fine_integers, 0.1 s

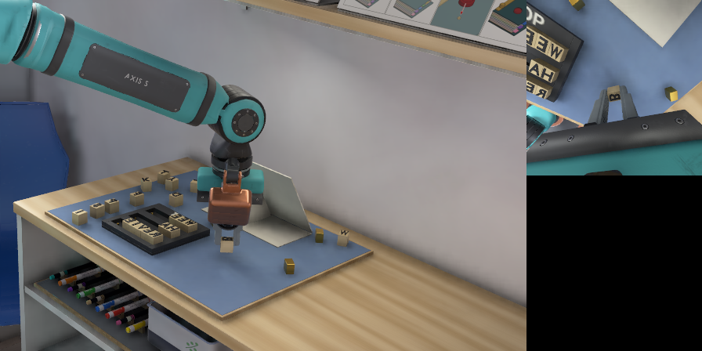R 612 -224 831, 0 0 -100, 71 -71 0, 21. Camera -392 -1174 1490, 70 61 -36, 68 -73 7
61200,-22448,83055,29006,12048,-9,2082

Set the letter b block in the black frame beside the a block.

60993,-21319,85137,28666,12872,-21,0
